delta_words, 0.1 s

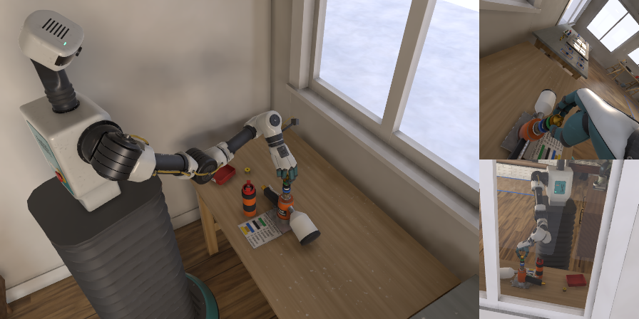R 126 973 988, 0 100 0, 47 0 -88, 17, tips 16 30 124, 23 63 125, 6 63 126, -9 40 62, -21 39 56. Base. Camera 1213, -3 66 75, 100 5 0

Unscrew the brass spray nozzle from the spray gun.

R right 0 ccw 27 close 15t499516496i499492498m500490496r499500497l500500499 B500500500
